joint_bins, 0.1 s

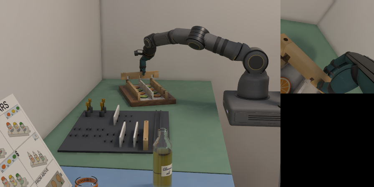R joints 3 66 -56 57 34 44 32, 579 -354 935, 4 0 -100, 32 -95 1, 11, tips 13 27 104, 18 50 105, 4 51 105. Torso joints 551. Base. Camera 368 1724 1370, 11 -96 -25, -99 -11 -1

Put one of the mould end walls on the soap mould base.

128 129 129 129 128 127 128 0 128 128 128 128 128 128 128 128 128 128 128 128 128
